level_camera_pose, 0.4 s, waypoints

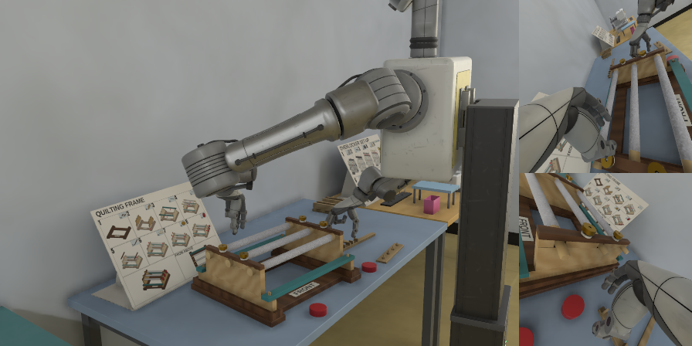R 287 640 1768, 0 100 -1, -98 0 19, 61, tips 12 12 134, 26 90 135, 7 90 135, -11 44 71. L -83 506 1486, 1 100 0, -20 0 -98, 35, tips 14 -25 134, 26 -77 136, 6 -76 136, -11 -43 71. Base. Camera 739, -1 22 98, 100 3 0
R572660692500600499402500519061t500500500i500500500m500500500r500500500 L479627621501600500480500402035t500500500i500500500m500500500r500500500 B500500500

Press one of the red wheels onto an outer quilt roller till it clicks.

R570672682501600500404501527062r500500499 L478626629500600500510500401035t499500500
